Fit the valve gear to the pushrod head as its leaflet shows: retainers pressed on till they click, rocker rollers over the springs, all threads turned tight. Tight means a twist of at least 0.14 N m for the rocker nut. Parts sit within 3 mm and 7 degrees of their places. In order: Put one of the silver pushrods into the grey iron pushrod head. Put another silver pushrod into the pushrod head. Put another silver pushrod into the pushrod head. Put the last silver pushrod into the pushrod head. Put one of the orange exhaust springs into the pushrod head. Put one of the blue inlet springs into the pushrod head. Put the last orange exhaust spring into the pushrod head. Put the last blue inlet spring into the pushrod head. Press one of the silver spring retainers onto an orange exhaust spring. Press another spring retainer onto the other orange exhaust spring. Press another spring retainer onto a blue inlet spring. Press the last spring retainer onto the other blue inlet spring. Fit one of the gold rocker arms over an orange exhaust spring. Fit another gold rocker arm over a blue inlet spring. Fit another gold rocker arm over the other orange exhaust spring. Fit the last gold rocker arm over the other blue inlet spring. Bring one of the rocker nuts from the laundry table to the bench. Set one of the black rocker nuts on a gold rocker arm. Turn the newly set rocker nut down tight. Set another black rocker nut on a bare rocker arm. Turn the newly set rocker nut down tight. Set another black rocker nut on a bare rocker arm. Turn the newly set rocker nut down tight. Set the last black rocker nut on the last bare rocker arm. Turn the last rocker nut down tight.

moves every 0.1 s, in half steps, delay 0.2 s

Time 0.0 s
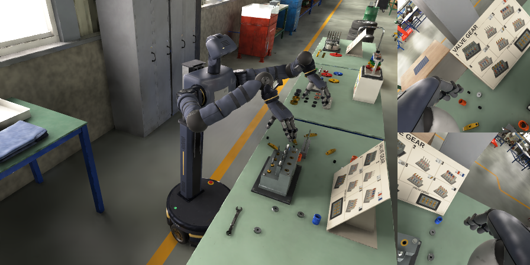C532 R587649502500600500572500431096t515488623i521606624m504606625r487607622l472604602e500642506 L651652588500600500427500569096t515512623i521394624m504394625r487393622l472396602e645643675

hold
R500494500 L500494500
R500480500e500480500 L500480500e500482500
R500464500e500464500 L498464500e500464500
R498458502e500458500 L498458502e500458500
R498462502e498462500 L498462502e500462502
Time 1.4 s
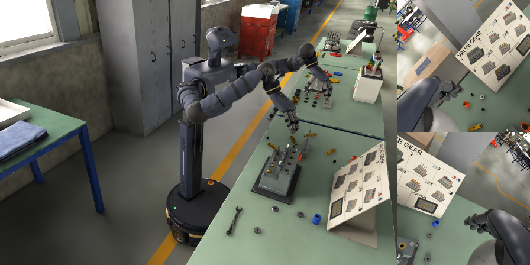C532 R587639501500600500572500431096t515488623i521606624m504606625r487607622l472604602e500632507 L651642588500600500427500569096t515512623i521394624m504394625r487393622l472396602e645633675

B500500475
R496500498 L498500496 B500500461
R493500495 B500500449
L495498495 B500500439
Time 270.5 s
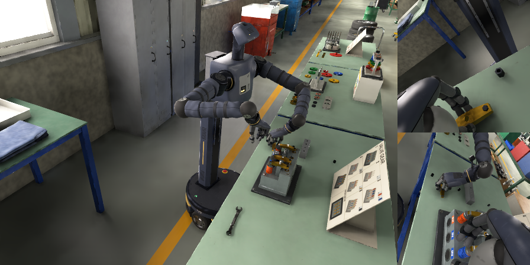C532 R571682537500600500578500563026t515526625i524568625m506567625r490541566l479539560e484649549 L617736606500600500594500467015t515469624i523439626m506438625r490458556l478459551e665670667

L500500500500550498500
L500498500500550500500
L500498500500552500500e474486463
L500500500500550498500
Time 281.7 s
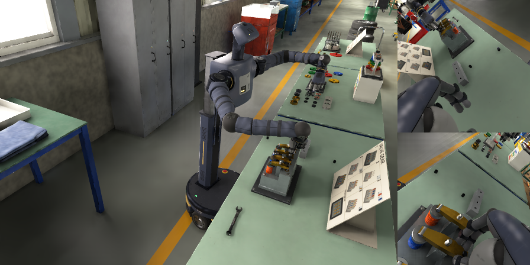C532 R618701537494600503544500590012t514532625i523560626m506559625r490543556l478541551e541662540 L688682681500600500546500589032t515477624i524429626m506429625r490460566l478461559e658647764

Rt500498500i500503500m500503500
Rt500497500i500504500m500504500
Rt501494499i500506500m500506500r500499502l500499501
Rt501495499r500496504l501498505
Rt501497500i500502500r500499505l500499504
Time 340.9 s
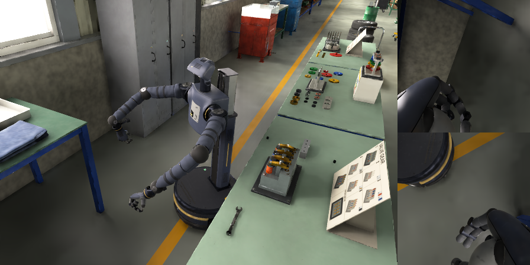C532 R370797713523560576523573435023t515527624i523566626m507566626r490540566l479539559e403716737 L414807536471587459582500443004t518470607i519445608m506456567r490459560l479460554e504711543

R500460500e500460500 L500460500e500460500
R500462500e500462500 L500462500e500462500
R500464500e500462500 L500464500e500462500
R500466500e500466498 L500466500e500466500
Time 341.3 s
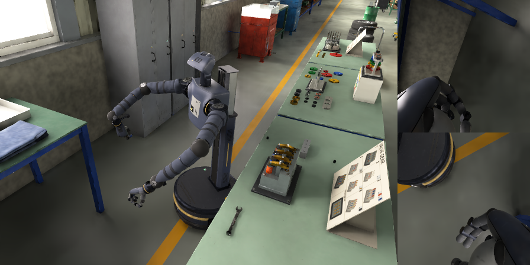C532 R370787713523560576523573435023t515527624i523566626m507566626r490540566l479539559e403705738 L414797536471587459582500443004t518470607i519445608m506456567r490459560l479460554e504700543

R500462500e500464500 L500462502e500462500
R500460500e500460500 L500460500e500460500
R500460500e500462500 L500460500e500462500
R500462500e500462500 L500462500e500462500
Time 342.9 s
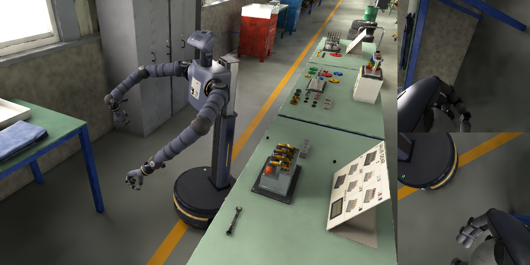C532 R371756713523560576523573435023t515527624i523566626m507566626r490540566l479539559e403675737 L414766536471587459582500443004t518470607i519445608m506456567r490459560l479460554e504669543

R500468502e500470500 L502470500e500468500
R500468500e500468498 L502470500e500468502
R502474500e501468494 L500474500e496472503
R500482500e500476496 L500482500e498480502
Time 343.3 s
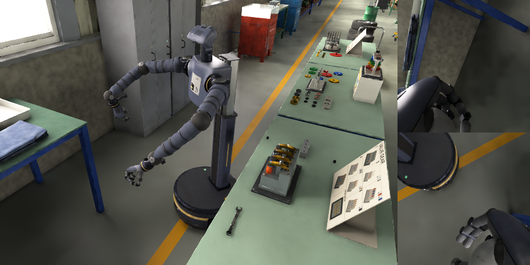C532 R370749714523560576523573435023t515527624i523566626m507566626r490540566l479539559e403668737 L414759536471587459582500443004t518470607i519445608m506456567r490459560l479460554e504662543

R500492500 L500492500e502490500
L500496500e504496498
Le498496500
hold
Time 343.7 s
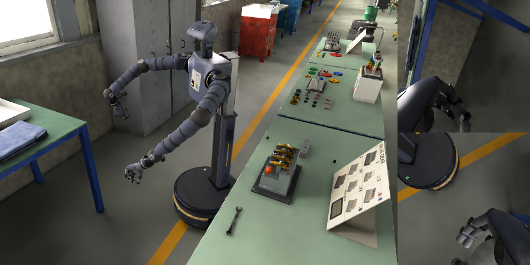C532 R371746713523560576523573435023t515527624i523566626m507566626r490540566l479539559e403663737 L414756536471587459582500443004t518470607i519445608m506456567r490459560l479460554e504658543

hold
hold
hold
hold
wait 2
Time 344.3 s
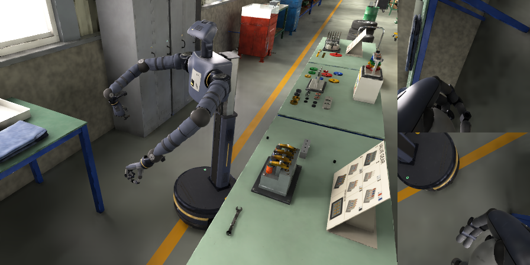C532 R370746713523560576523573435023t515527624i523566626m507566626r490540566l479539559e403662737 L414756536471587459582500443004t518470607i519445608m506456567r490459560l479460554e504658543

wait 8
Le508508499
hold
Le502504500
hold
hold
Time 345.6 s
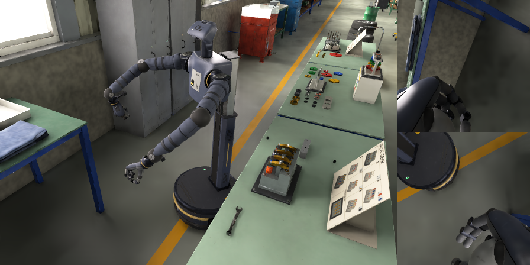C532 R370746713523560576523573435023t515527624i523566626m507566626r490540566l479539559e403662737 L414755536471587459582500443004t518470607i519445608m506456567r490459560l479460554e504658543

hold
Le502502500
R500494500498500500500 L502496504502500500500
R504476500492498501500 L508482517506498497500e500476496
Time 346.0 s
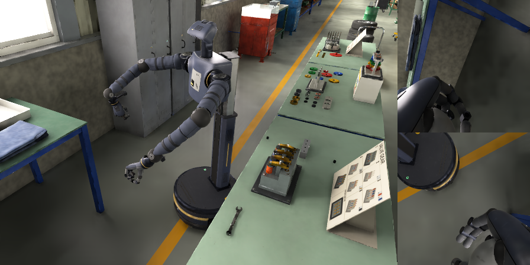C532 R370746713523560576523573435023t515527624i523566626m507566626r490540566l479539559e403662737 L414756536471587459582500443004t518470607i519445608m506456567r490459560l479460554e504658543

R508456499484496502500 L515468530511498491500e488444501
R512444501478496501500 L523456541516498488500e479418506
R512442501478496501500 L527450548520496486500e477412509
R510444501478496501500 L527452546520496486500e500436502
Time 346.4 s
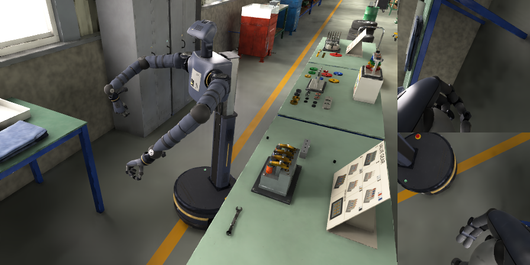C532 R372739713521567571524567430023t515527624i523566626m507566626r490540566l479539559e404659742 L417751541475590464583500444004t518470607i519445608m506456567r490459560l479460554e503652543

R510446499480496502500 L523456541520496488500t500497497i501505498m500499499r500500499l500500499e521464494
R510446499479496504500 L530448548522496485500t500498498i501504499r500499498e533462492
R512442499477498503500 L537432561528494481500i501503499r500500499e541456491
R512438501475498503500 L546420572531492476500m500500501e547448492
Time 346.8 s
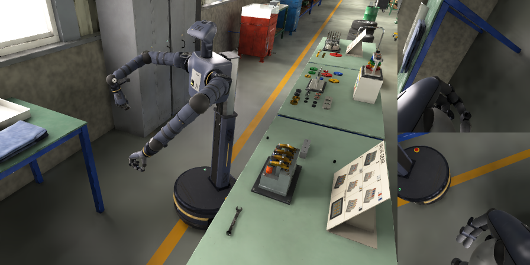C532 R374727713517578560525555420023t515527624i523566626m507566626r490540566l479539559e407653755 L420744549481595474583501445004t518469606i519445608m506456567r490459559l479460554e502640543

R512438503475498505500 L549414574531490474500r500500501l501500501e554454490
R512438501475498505500 L548418568529490475500i500504498e556464491
R514438500475500505500 L539432557525492479500i500504498e552484490
R512440499477500505500 L530448550524494485500t499498499i500505498m500500499r500500499l500500499e541502491
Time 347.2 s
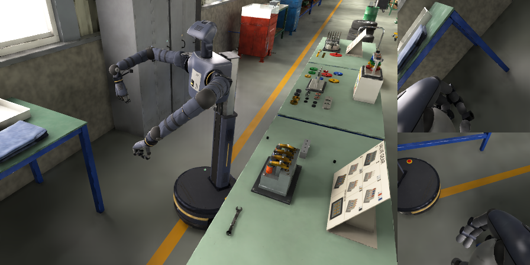C532 R376714712513589544525540412023t515527624i523566626m507566626r490540566l479539559e413648766 L428730562493599492585501448003t518469606i519445609m506456567r490458559l479460554e509633542

R510440499477500505500 L527452548524496487500i501505497m500500498r500500498e539510491
R512440501475500505500 L526450549524496487500t499497498i501506497m500500497l500499498e539514491
R512438503475500507500 L528448550524496487500t500496498i501506496r500499498l500499498e537514492
R512440501475502507500 L528448550522496487500t500497498m500499498e531504496
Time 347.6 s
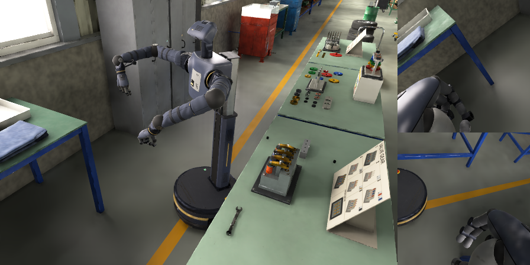C532 R379699711508597524524522405023t515527624i523566626m507566626r490540566l479539559e422645777 L436717576506599512588500452003t517469606i519445609m507456565r490458558l478459553e521632539

R512440501475502507500 L528450550522496488500r500499498e524496499
R510444501477502507500 L526450549524496489500i501506497
R510454501481502506500 L527452548524496489500m500500499
R508470501488502503500 L527450548524496489500
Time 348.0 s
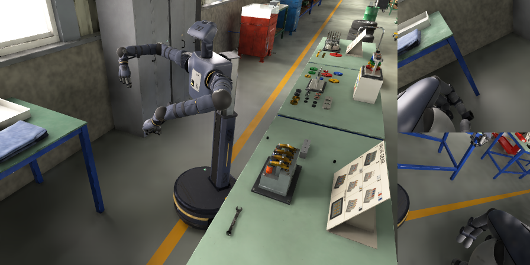C532 R381686711501600506522505403023t515527624i523566626m507566626r490540566l479539559e429645784 L443705587514595529589500455003t517468606i518444609m507455563r490457556l478458551e527632539

R502486500 L529450548524496489500t499499498i501505497
L528452550524498489500t500501499i501504498m500501502r500500501l500500501
L526452549524498489500m500501503r500501502l501501502
R500502500 L523456543521496490500t500500499i501504498m500501504r500501503
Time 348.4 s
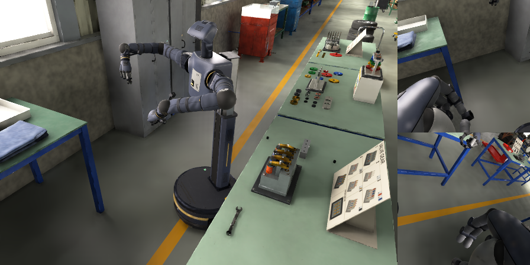C532 R382682711500600500521500402023t515527624i523566626m507566626r490540566l479539559e431645786 L449695597520588543590500457003t517468606i518444609m507455563r490457556l478459551e531632539

L520466535517496492500l501501502
L513478522511498495500
Lm500500501r500500501
L500500500502500498500
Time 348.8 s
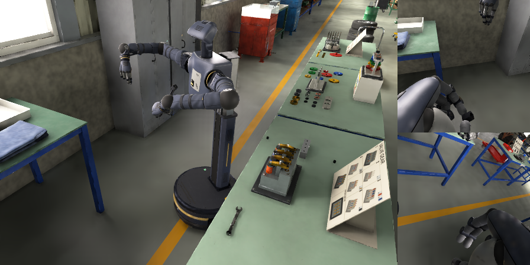C532 R382682711500600500521500402023t515527624i523566626m507566626r490540566l479539559e431645785 L454686607524580555591500460003t517469606i519445609m507456567r490458559l479460554e535632539

L500502500
hold
B500500502
B500500508
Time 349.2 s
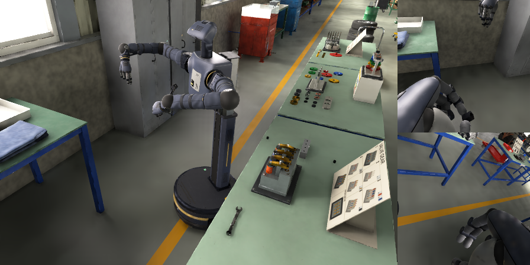C532 R382682711500600500521500402023t515527624i523566626m507566626r490540566l479539559e431645785 L454686607525579557592500460003t517469606i519445609m507456567r490458560l479460554e535632539

B500500517
B500500526
R500498496 B500500534
L502500498 B500500541
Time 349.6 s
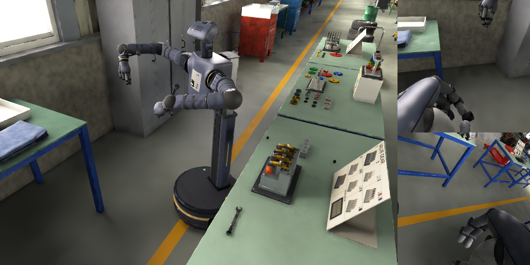C532 R381682706500600500524500403023t515527624i523566626m507566626r490540566l479539559e428645783 L457686605523579557593500463003t517469606i519445609m507456567r490458560l479460554e538632539

R500500498 L502498498 B500500548
B500500555
R500500498 B500500561
B500500566
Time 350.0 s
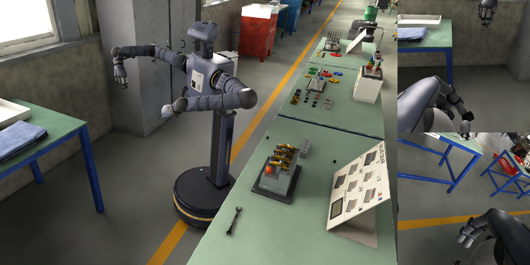C532 R378682686500600500537500407023t515527624i523566626m507566626r490540566l479539559e416645770 L467686597515579560597500476003t517469606i519445609m507456567r490458560l479460554e556632542

L502500498 B500500570
B500500573
B500500576
B500500579
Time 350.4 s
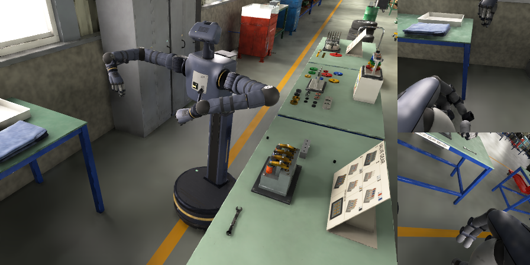C532 R380682656500600500556500417023t515527624i523566626m507566626r490540566l479539559e400645747 L486686586502579562600500496003t517469606i519445609m507456567r490458560l479460554e582632551

B500500581
B500500581
B500500580
R502500500 B500500579
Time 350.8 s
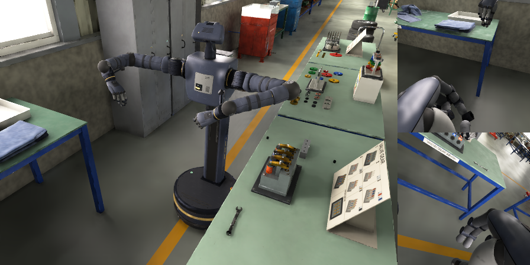C532 R390682621500600500574500433023t515527624i523566626m507566626r490540566l479539559e387645715 L509686580487579560598500521003t517469606i519445609m507456567r490458560l479460554e611632569

B500500576
B500500573
B500500569
B500500565
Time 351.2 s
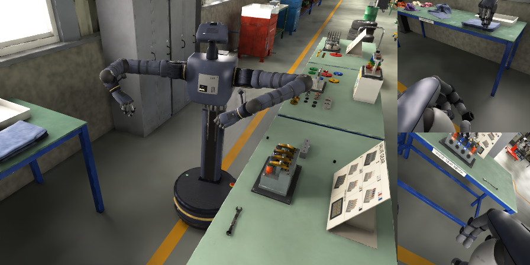C532 R407682591500600500588500453023t515527624i523566626m507566626r490540566l479539559e382645681 L533686580473579556590500544003t517469606i519445609m507456567r490458560l479460554e635632594

B500500559
R498498502 B500500553
L498500500 B500500546
R498500502 B500500538
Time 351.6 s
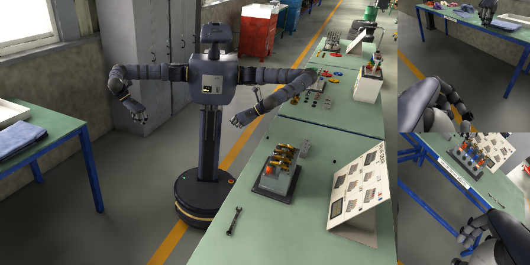C532 R427682570500600501596500471023t515527624i523566626m507566626r490540566l479539559e384645652 L552686583463579549580500560003t517469606i519445609m507456567r490458560l479460554e650632618

B500500531
B500500523
B500500515
R498500502 L498500500 B500500507
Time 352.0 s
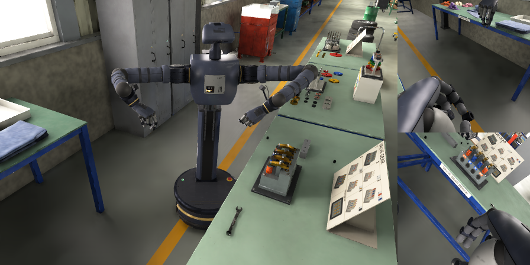C532 R439682560500600500598500482023t515527624i523566626m507566626r490540566l479539559e388645636 L562686587457579545572500569003t517469606i519445609m507456567r490458560l479460554e656632634

B502500506
B506500515
B511500529
L504502497500500500500 B515500542
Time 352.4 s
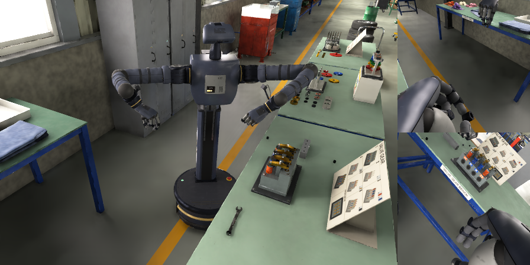C532 R442682558500600500599500484023t515527624i523566626m507566626r490540566l479539559e390645631 L565686588456579543570500571003t517469606i519445609m507456567r490458560l479460554e657632638

R507500495 B518501553
L504500500 B521501562
B524501567
R502500500 B526502571
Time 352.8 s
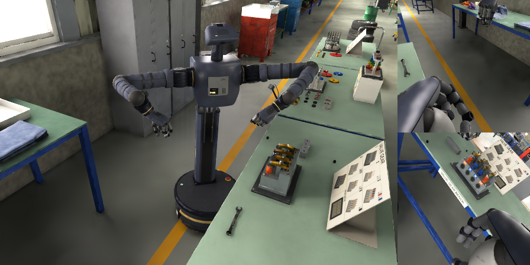C532 R461682540500600500600500499023t515527624i523566626m507566626r490540566l479539559e397645609 L578686587451579537560500580003t517469606i519445609m507456567r490458560l479460554e662632649

B526502574
B526502572
B525502568
B523501563
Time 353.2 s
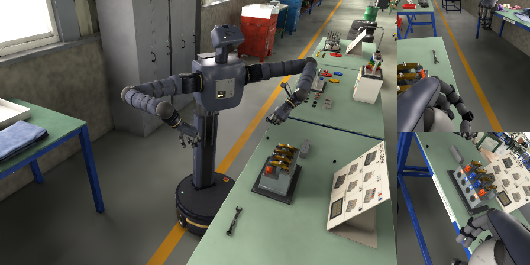C532 R496682518500600501598500521023t515527624i523566626m507566626r490540566l479539559e418645572 L599686590444579525541500591003t517469606i519445609m507456567r490458560l479460554e667632669

R498498502 B520501554
R496498502 B516501546
B512501535
B508500521
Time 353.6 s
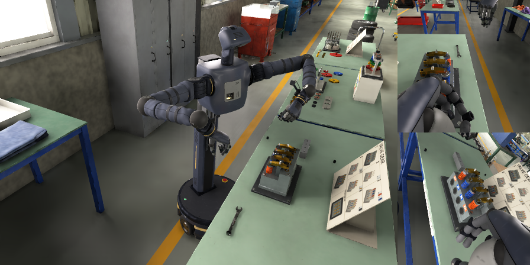C532 R527682507500600500592500538023t515527624i523566626m507566626r490540566l479539559e442645544 L616686596440579514523500597003t517469606i519445609m507456567r490458560l479460554e668632687

R496498502
R494500501 L496498500
R494500501
L498500500
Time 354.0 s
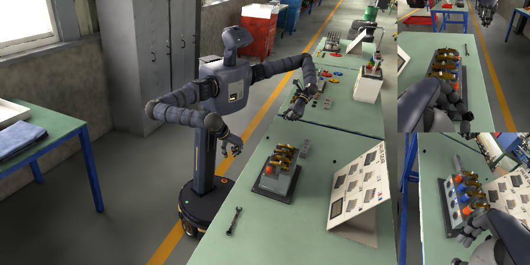C532 R537682504499600500590500543023t515527624i523566626m507566626r490540566l479539559e453645534 L620686599439579511518500598003t517469606i519445609m507456567r490458560l479460554e667632694

hold
hold
L500500500
hold
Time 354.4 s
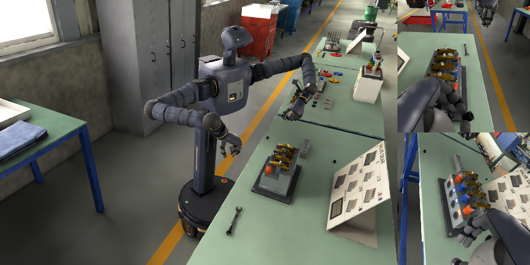C532 R536682504500600500590500543023t515527624i523566626m507566626r490540566l479539559e452645535 L620686599439579511518500598003t517469606i519445609m507456567r490458560l479460554e668632693

hold
hold
L502510498498510496500
L503520494499518492500
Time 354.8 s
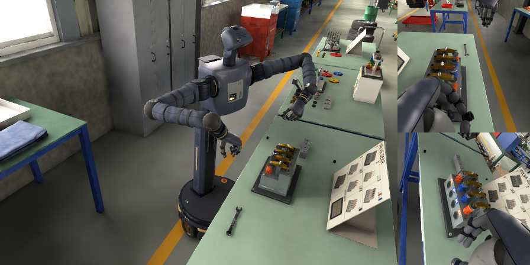C532 R536682505500600500590500543023t515527624i523566626m507566626r490540566l479539559e452645535 L620686599439579511518500598003t517469606i519445609m507456567r490458560l479460554e668632693

L503526492499522492500
L503528492497524492500
L503528494495526489500
L502526496495526489500
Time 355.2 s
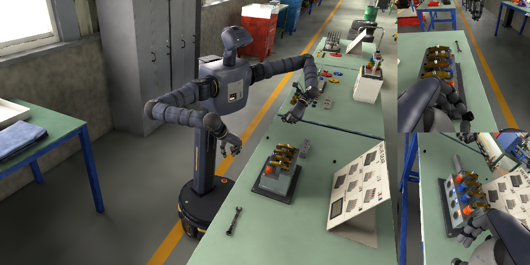C532 R536682504500600500590500543023t515527624i523566626m507566626r490540566l479539559e452645535 L621690598446582518531500595003t517469606i519445609m507456567r490458560l479460554e669632688

L503526494495524491500
L503528494495524491500
L503528494495524491500
L503528494495524491500
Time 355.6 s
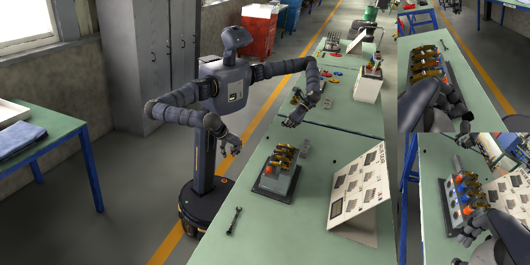C532 R536682505500600500590500543023t515527624i523566626m507566626r490540566l479539559e452645535 L622697597456586525549500587003t517469606i519445609m507456567r490458560l479460554e670633680

L503526494493524491500
L503526494493524491500
L502528496493526493500
L502528496493526493500
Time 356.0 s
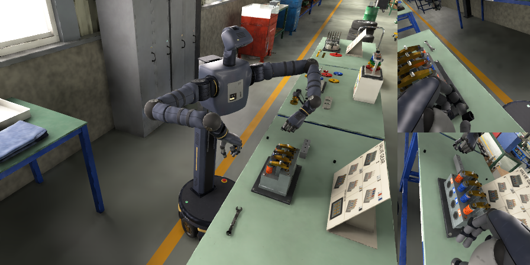C532 R536682504500600500590500543023t515527624i523566626m507566626r490540566l479539559e452645535 L623703595467590528565500576003t517469606i519445609m507456567r490458560l479460554e671635673

L502528496493524493500
L503526494493524493500
L502526496493524493500
L502528496491524493500
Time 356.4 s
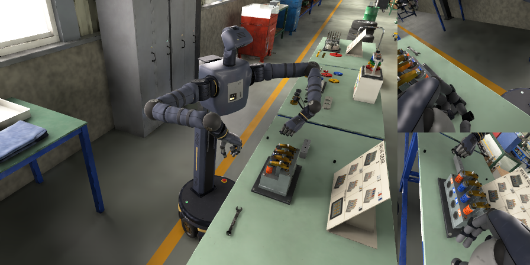C532 R536682504500600500590500543023t515527624i523566626m507566626r490540566l479539559e452645535 L624709595477593528578500562003t517469606i519445609m507456567r490458560l479460554e671637666

L502528496491524495500
L504526497489524495500
L502522498485522492500
L500518500483518492500
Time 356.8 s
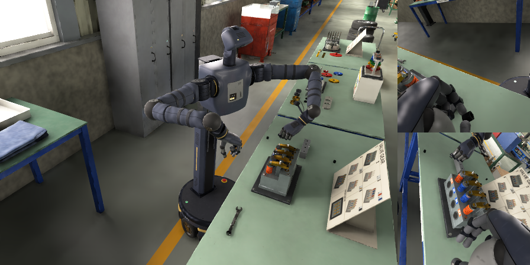C532 R536682504500600500590500543023t515527624i523566626m507566626r490540566l479539559e452645535 L625716593487596525589500546003t517469606i519445609m507456567r490458560l479460554e671640661

L500516502481516494500
L502516504479516493500
L502514502479514493500
L500514502479512493500
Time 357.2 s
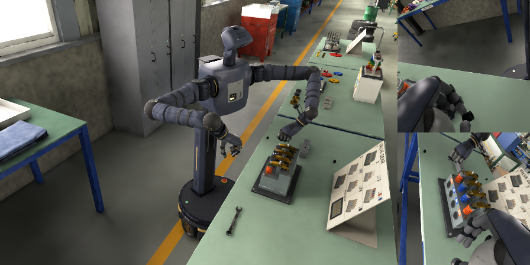C532 R536682504500600500590500543023t515527624i523566626m507566626r490540566l479539559e452645535 L625720593495599513594501533003t517469606i519445609m507456567r490458560l479460554e671642661

L500514504476512495500
L500512504476512495500
L500510504476512495500
L500510504476510495500
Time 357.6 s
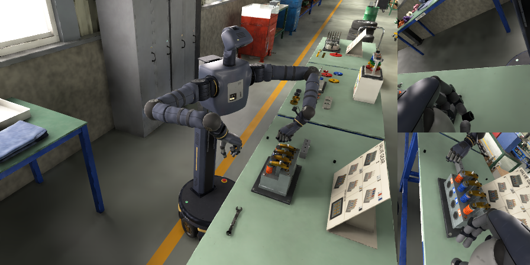C532 R536682504500600500590500543023t515527624i523566626m507566626r490540566l479539559e452645535 L625723593500600496597501523003t517469606i519445609m507456567r490458560l479460554e672644666

L500510504476510497500
L502510504474510497500
L502512504474510497500
L502510504476510497500
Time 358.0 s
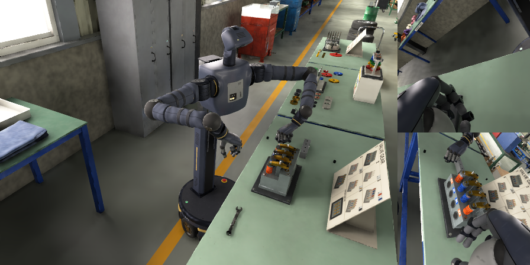C532 R536682504500600500590500543023t515527624i523566626m507566626r490540566l479539559e452645535 L626725593502597477599501515003t517469606i519445609m507456567r490458560l479460554e672647672

L502510504476508499500
L500510502474508499500
L500510504474508499500
L502510504474508499500
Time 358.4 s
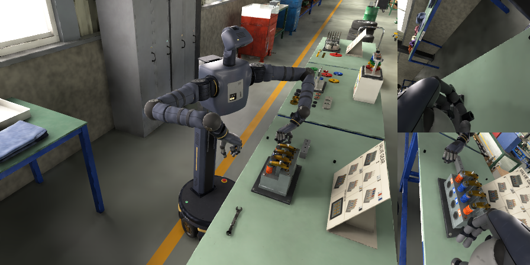C532 R536682504500600500590500543023t515527624i523566626m507566626r490540566l479539559e452645535 L626728593501591459600502508003t517469606i519445609m507456567r490458560l479460554e671651679

L502512504476508501500
L502510504476508501500
L502510504474508501500
L502510504474508501500
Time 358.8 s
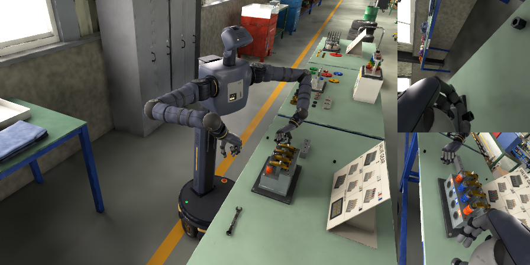C532 R536682505500600500590500543023t515527624i523566626m507566626r490540566l479539559e452645535 L626730593498581442600503501003t517469606i519445609m507456567r490458560l479460554e670656686

L502510502474508501500
L500510502473506503500
L500510502475506503500
L502510502480506502500
